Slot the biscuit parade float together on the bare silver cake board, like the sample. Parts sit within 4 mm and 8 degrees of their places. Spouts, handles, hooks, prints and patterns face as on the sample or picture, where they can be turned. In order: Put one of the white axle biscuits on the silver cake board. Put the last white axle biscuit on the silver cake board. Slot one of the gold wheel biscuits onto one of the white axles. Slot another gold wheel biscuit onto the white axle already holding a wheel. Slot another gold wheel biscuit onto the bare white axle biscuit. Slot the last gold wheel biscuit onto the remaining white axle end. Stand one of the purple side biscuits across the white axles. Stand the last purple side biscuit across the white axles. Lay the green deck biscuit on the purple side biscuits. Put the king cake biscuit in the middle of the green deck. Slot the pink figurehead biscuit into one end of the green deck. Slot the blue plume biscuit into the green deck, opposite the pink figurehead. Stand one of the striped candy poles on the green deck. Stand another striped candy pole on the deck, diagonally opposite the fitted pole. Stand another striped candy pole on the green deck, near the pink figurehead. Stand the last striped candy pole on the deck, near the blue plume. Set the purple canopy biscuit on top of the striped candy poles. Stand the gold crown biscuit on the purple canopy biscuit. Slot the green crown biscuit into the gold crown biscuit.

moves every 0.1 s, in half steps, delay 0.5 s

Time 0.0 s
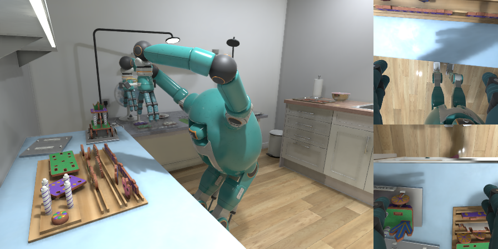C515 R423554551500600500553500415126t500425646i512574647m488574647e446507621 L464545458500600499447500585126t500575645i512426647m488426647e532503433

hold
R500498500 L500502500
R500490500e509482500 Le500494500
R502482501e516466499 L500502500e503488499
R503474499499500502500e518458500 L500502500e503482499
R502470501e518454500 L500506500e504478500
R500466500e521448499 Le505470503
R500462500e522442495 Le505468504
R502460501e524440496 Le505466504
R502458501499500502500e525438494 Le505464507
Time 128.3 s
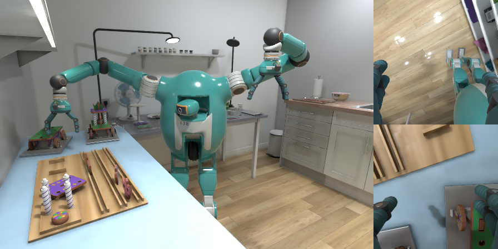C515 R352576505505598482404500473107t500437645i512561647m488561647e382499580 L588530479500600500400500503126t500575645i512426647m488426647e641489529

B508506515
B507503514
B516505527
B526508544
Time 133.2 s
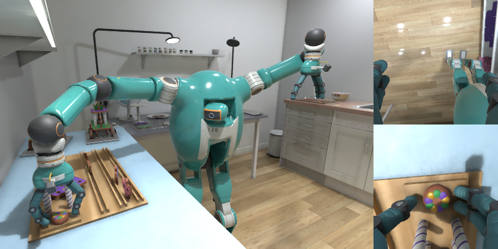C515 R419597375501600500412501452050t500466645i512533647m488533646e423520447 L632530483500600500405500468126t500575645i512426647m488426647e664489549

Rt500508500i500492500m500492500
Rt500512500i500488500m500488500
Rt500512500i500488500m500488500
Rt500501500i500499500m500499500
Rt500501499i500499499m500500499
hold
Rt500505499i500496499m500496499
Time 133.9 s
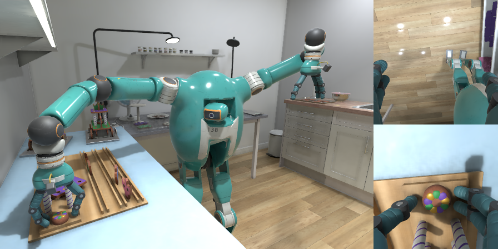C515 R419597375501600500412501452048t500467645i512532647m488532647e423520447 L632530483500600500405500468126t500575645i512426647m488426647e664489549

hold
Rm500497500
hold
hold
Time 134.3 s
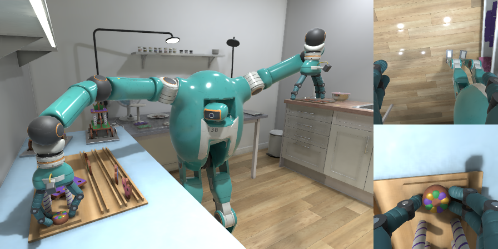C515 R419597375501600500412501452035t500473645i512525647m488525646e423520447 L632530483500600500405500468126t500575645i512426647m488426647e664489549

R500484500
R500466500
R500454500
R502452499
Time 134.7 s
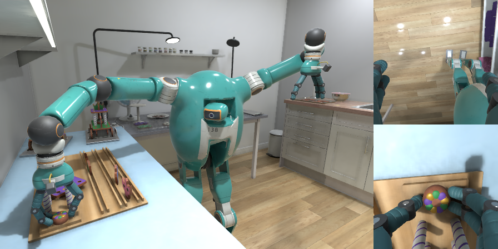C515 R419597375501600500412501452033t500475645i512525646m488524646e423520447 L632530483500600500405500468126t500575645i512426647m488426647e664489549

R500452500
R500450500
R500450500
R498450505e500476504
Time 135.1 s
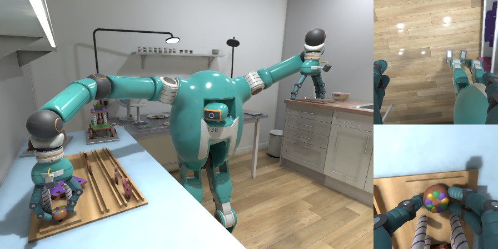C515 R419591375501600500412500452032t500475645i512524646m488524646e423517448 L632530483500600500405500468126t500575645i512426647m488426647e664489549

R491450527
R484452551
R474468576
R470482590
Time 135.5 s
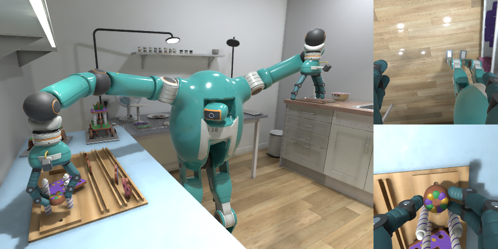C515 R419581375501600500412501452032t500475645i512524646m488524646e422515449 L632530483500600500405500468126t500575645i512426647m488426647e664489549

R468492595
R471500592
R473518583
R477532573
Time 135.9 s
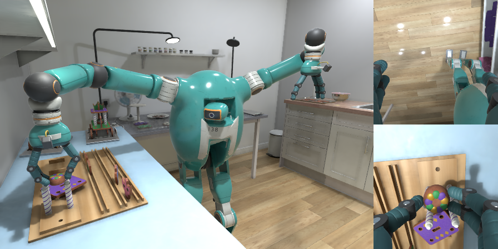C515 R416571383500600500412500452031t500475645i512524646m488524646e418508455 L632531483500600500405500468126t500575645i512426647m488426647e663489549

R482532552
R490524532
R496514513
hold
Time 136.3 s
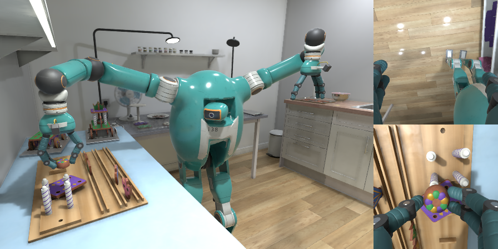C515 R409570403500600500412500452031t500475645i512524646m488524646e408503475 L632530483500600500405500468126t500575645i512426647m488426647e663489549

R500500500
hold
B499500499
B490498489
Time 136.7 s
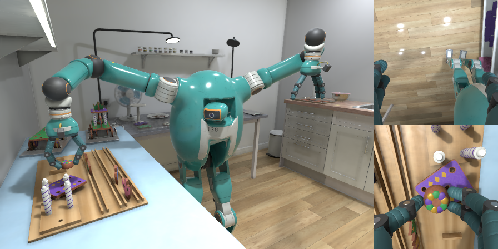C515 R406576414501600500412500452031t500475645i512524646m488523646e405501486 L632530483500600500405500468126t500575645i512426647m488426647e663489549

B476495474
B464492461
B461491458
B468493466
B484497482
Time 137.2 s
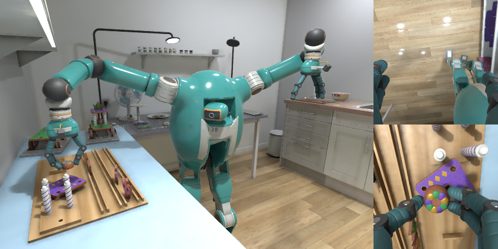C515 R406576414501600500412501452031t500475645i512524646m488523646e405501486 L632530483500600500405500468126t500575645i512426647m488426647e663489549

B492496489
B488490482
B476482466
B466476454
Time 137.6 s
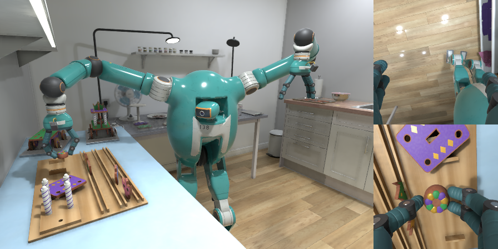C515 R387576440501600500408501461031t500475645i512524646m488523646e394501512 L619530485500600500402500478126t500575645i512426647m488426647e658489547

B461473450
B464475453
B472481462
B482488476
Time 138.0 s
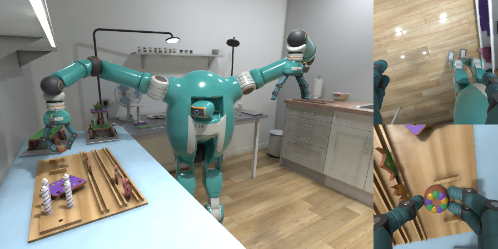C515 R379576452500600501406500466031t500475645i512524646m488523646e388501525 L613532484500600501401500484126t500575645i512426647m488426647e653489546

B494496491
hold
hold
hold
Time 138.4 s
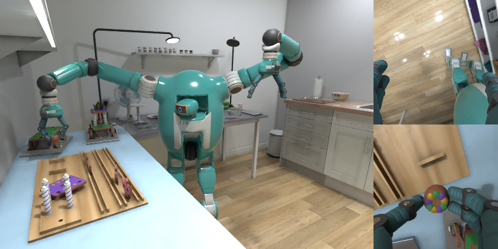C515 R352576490501600499402501480031t500475645i512524646m488523646e373500558 L588530488500600500400500498126t500575645i512426647m488426647e638489541

hold
hold
hold
hold
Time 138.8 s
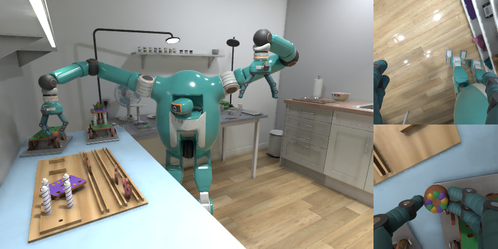C515 R346576501501600499401501485031t500475645i512524646m488523646e369501569 L582530489500600500400500502126t500575645i512426647m488426647e634489539

hold
hold
R486496515500504500500
R470492532500506500500
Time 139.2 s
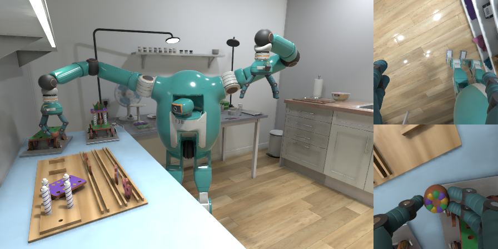C515 R346576500501600500401501484031t500475645i512524646m488523646e370501568 L582530488500600500400500502126t500575645i512426647m488426647e634489539

R451492550500510500500
R439494563499514501500
R429496573499516501500
R426498576499516501500
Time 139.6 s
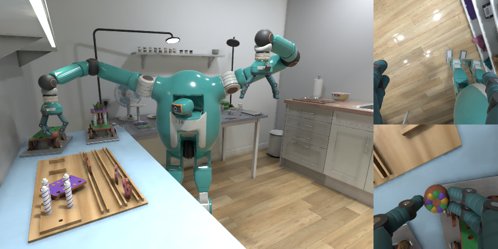C515 R346576500501600500401501484031t500475645i512524646m488523646e370501568 L582530488500600500400500502126t500575645i512426647m488426647e634489539

R429500573499516501500
R436500566500516500500
R451504550500512500500
R467506532499506501500
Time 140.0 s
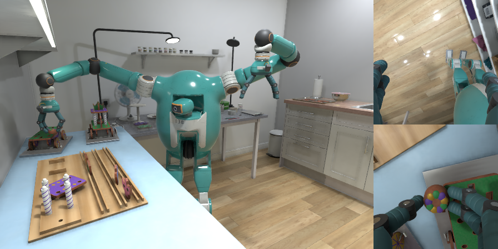C515 R336575510500600499400500492031t500475645i512524646m488523646e371499574 L582530488500600500400500502126t500575645i512426647m488426647e634489539

R485504516
R495500506501502501500
R500500500
hold
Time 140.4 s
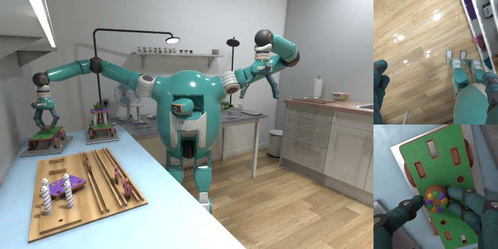C515 R321575526500600498400500505031t500475645i512524646m488523646e372498578 L582530488500600500400500502126t500575645i512426647m488426647e634489539

hold
R500508500503500500500
R499514501
R499516501
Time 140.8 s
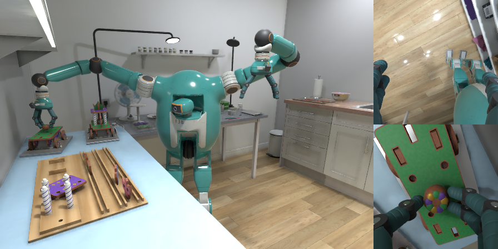C515 R316575530499600498400499508031t500475645i512524646m488523646e372498578 L582530488500600500400500502126t500575645i512426647m488426647e634489539

R500516500
R500516500
R500514500
R500508500
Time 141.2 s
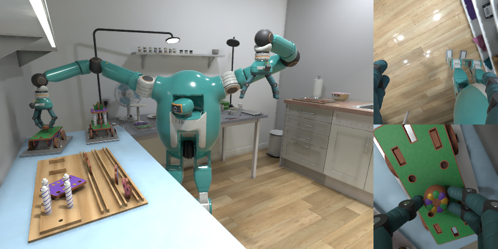C515 R316576530499600499400499508031t500475645i512524646m488523646e372498578 L582530488500600500400500502126t500575645i512426647m488426647e634489539

hold
hold
Rt500502500i500499500
Rt500501500m500499500
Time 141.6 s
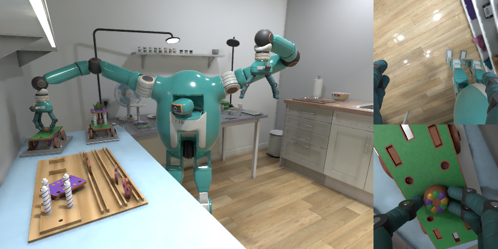C515 R316580531499600500400499508031t500475645i512524646m488523646e371499576 L582530488500600500400500502126t500575645i512426647m488426647e634489539

Rt500499500i500501500m500501500
Rt500498500i500502500m500502500
Rt500496500i500504500m500504500
Rt500495500i500505500m500505500
Rt500493500i500507500m500508500
Rt500494500m500506500
hold
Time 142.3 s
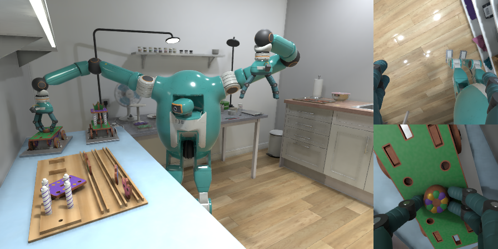C515 R316581531499600500400499508032t500475646i512525647m488524647e371499576 L582530488500600500400500502126t500575645i512426647m488426647e634489539

hold
R500498500
R500488500
R500478500
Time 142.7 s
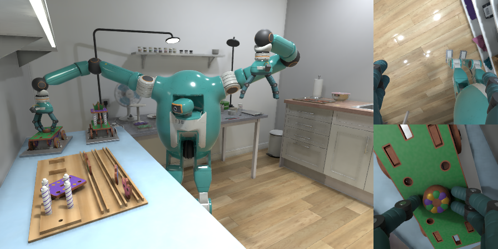C515 R316581531499600500400499508044t500469646i512530647m488530647e371499576 L582530488500600500400500502126t500575645i512426647m488426647e634489539

R500474500
R500476500
R500486500
hold
hold
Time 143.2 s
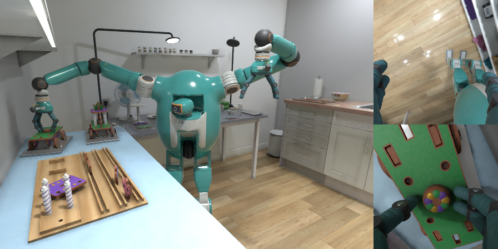C515 R316580531499600500400499508049t500466646i512533647m488533647e371499576 L582530488500600500400500502126t500575645i512426647m488426647e634489539

R511490488t500504500i500496500m500496500e500504506
R526480475500496500500t500512500i500488500m500488500
R549484456497492500500t500512500i500488500m500488500
R567494440496490499500t500512500i500488500m500488500
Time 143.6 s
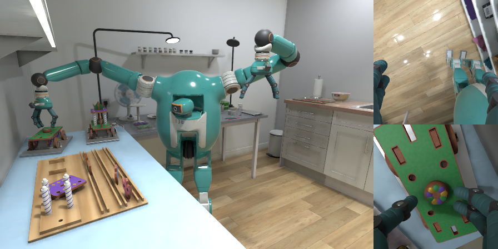C515 R316575531499600500400499508049t500466646i512533647m488533647e372498578 L582530488500600500400500502126t500575645i512426647m488426647e634489539

R580500429496490499500t500503499i500497499m500497499
R582504426496490499500t500503500i500497500m500497500
R582504426496488499500t500502500
R579504426496488499500t500503500i500498500m500498500
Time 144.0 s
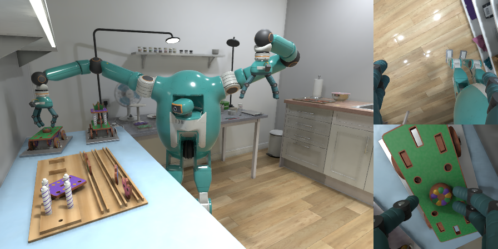C515 R319573528499600500400499507042t500470646i512529647m488529647e372498579 L582530488500600500400500502126t500575645i512426647m488426647e634489539

R581504425494488497500t500501500i500499500m500499500
R581502425494488497500t500502499i500498499m500498499
R582502426496488496500t500500501i500499500m500499500
R581504428496488496500t500500501
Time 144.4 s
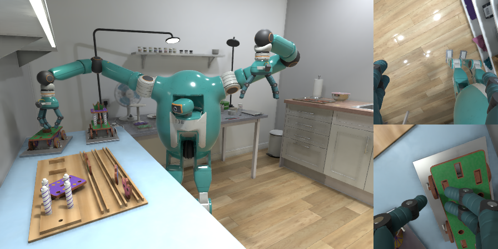C515 R336572513500600496400500499023t500479645i512520646m488520646e372497578 L582530488500600500400500502126t500575645i512426647m488426647e634489539

R581504425496488499500t500499501
R582502426496488499500
R581502428494488497500
R582502426494488497500
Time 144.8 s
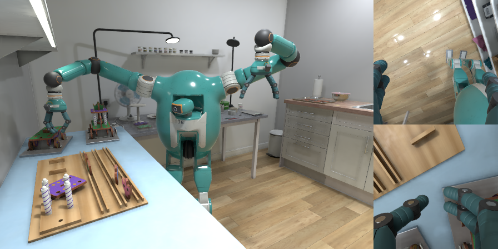C515 R353573497501600493401500490020t500482645i512518646m488518646e371499571 L582530488500600500400500502126t500575645i512426647m488426647e634489539

R579504426496490499500
R579504426496490499500e509514423
R581502428494488497500e516508424
R582500426494488497500e521512421
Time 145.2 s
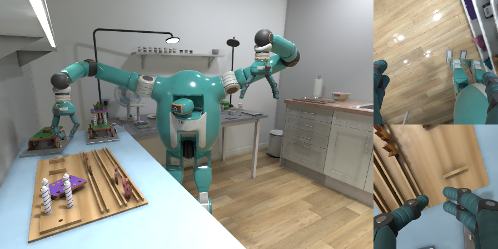C515 R371574481503600491402501481019t500481646i512518646m488518646e369502559 L582530488500600500400500502126t500575645i512426647m488426647e634489539

R581508428496488499500
R579502426496488499500
R582504426496488499500
R581502428494488497500
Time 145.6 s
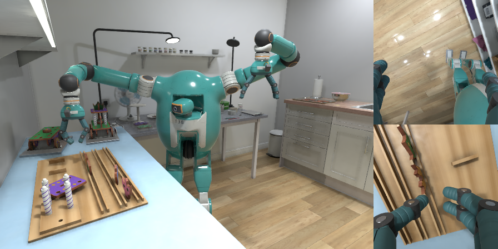C515 R389575464505599488404502472019t500481646i512518646m488518646e370506543 L582530488500600500400500502126t500575645i512426647m488426647e634489539

R581502428494488497500
R581504428496488499500
R581504428496490499500e561510429
R581502428493490499500e567508431
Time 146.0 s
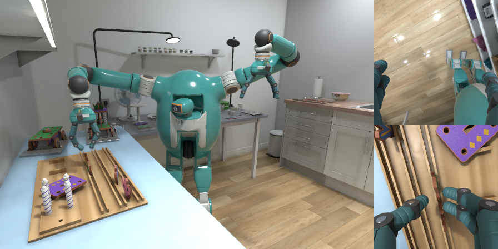C515 R408575448508599485407502463019t500481646i512518646m488518646e376510525 L582530488500600500400500502126t500575645i512426647m488426647e634489539

R582502426493488499500e573514437
R579502426494488497500e580516441
R575506431496488499500
R569510438496490499500
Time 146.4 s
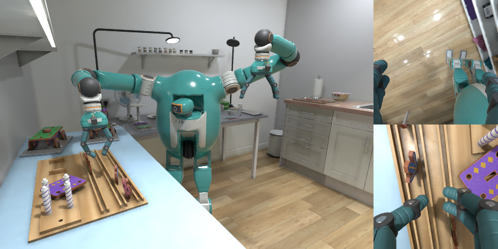C515 R426576432511598483411502455019t500481646i512518646m488518646e386514508 L582530488500600500400500502126t500575645i512426647m488426647e634489539

R549516456496494499500
R530520473497496500500
R511514488
R503504497
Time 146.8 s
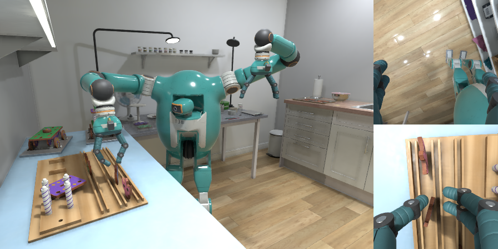C515 R444576415514597481415502447019t500481646i512518646m488518646e403517494 L582530488500600500400500502126t500575645i512426647m488426647e634489539

hold
R500500500
R499504501
R497516503
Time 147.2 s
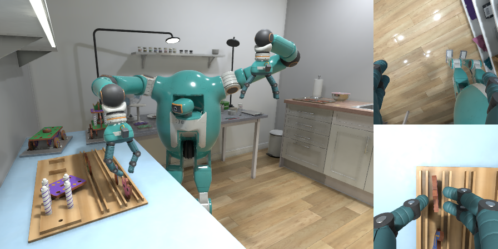C515 R455579405516597480418501442019t500481646i512518646m488518646e418521486 L582530488500600500400500502126t500575645i512426647m488426647e634489539

R497528503
R499536501
R501538501
R500538500
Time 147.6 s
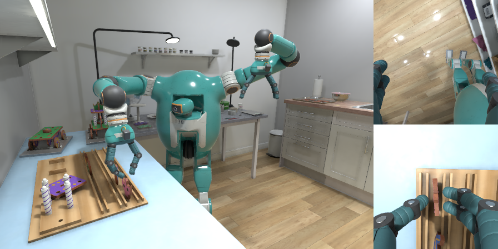C515 R456580405515597479418501442019t500481646i512518646m488518646e418521486 L582530488500600500400500502126t500575645i512426647m488426647e634489539

R500532500
R500520500
hold
R500498500
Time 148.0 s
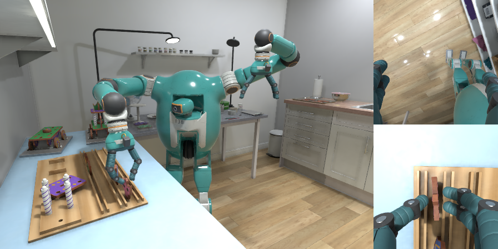C515 R455586405515597479418501442019t500481646i512518646m488518646e417524486 L582530488500600500400500502126t500575645i512426647m488426647e634489539

hold
Rt500506499i500496500m500496500
Ri500495500
Rt500506499m500495500
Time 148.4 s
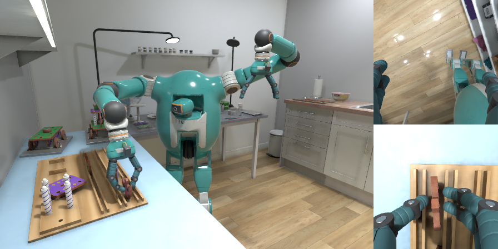C515 R455592405515597479418501442019t500481646i512518646m488518646e418528486 L582530488500600500400500502126t500575645i512426647m488426647e634489539

Rt500505500i500495500m500495500
Rt500504500i500495500m500495500
Rt500504500i500495500m500495500
Rt500501500i500499500m500499500
Rt500504498i500498499m500498499
Rt500507497i500496498m500496498
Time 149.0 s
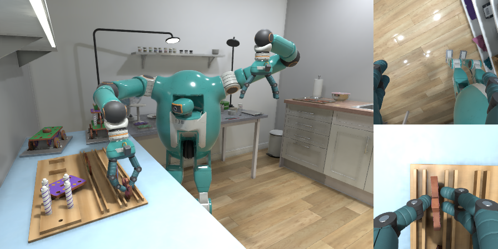C515 R455592405515597479418501442010t500486645i512514646m488514646e418528486 L582530488500600500400500502126t500575645i512426647m488426647e634489539

Rt500508496i500495497m500494497
Rt500508497i500494498
Ri500494498m500494498
hold
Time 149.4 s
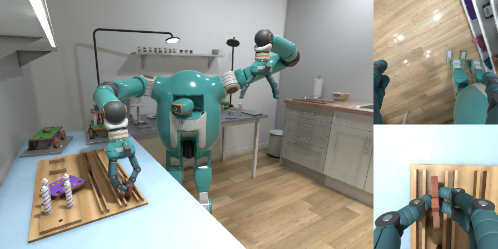C515 R455592405515597479418501442005t500488646i512511647m488511647e418527486 L582530488500600500400500502126t500575645i512426647m488426647e634489539

hold
R500480500
R496458504e489472503
R479442519e464460515
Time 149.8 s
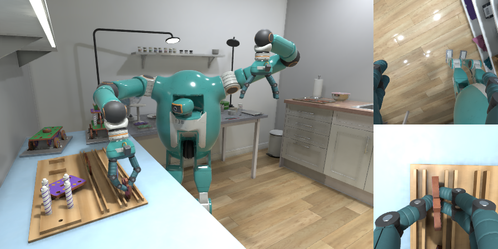C515 R455592405515597479418501442004t500490645i512511646m488511646e418528486 L582530488500600500400500502126t500575645i512426647m488426647e634489539

R459440538500502500500e440460529
R445438550500504500500e427460544
R436442560500504500500e421460552
R432454565501504499500
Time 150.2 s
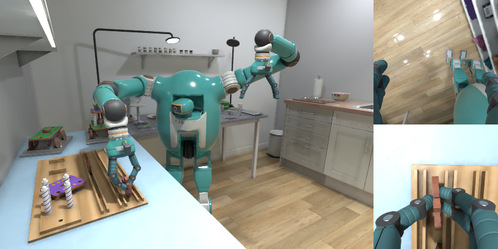C515 R455589405516597479418501442004t500490645i512511647m488511647e417527486 L582530488500600500400500502126t500575645i512426647m488426647e634489539

R427462566501504499500
R423478571501506501500
R421490574501506501500
R419496575500504500500
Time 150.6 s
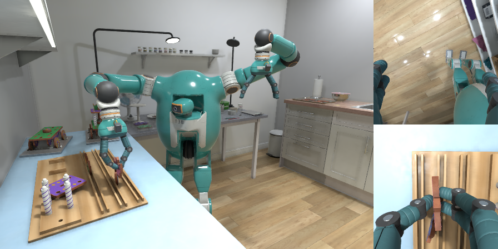C515 R446576414515596478417500444004t500490645i512511647m488511647e406518492 L582530488500600500400500502126t500575645i512426647m488426647e634489539

R421496574500504500500
R420496571501506501500
R420498571
R422498572500504500500
